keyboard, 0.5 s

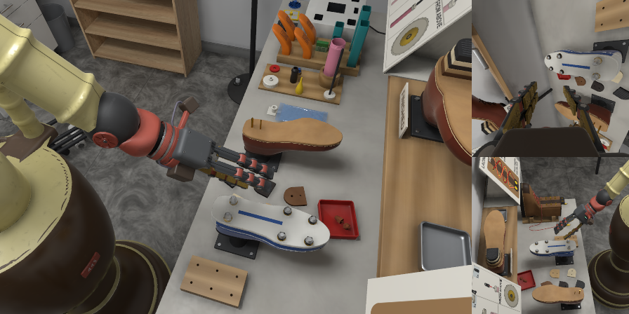R 25 553 344, 77 64 1, -60 72 34, 60. Camera 854, -1 81 59, 100 1 0

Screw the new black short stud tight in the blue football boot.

> a1
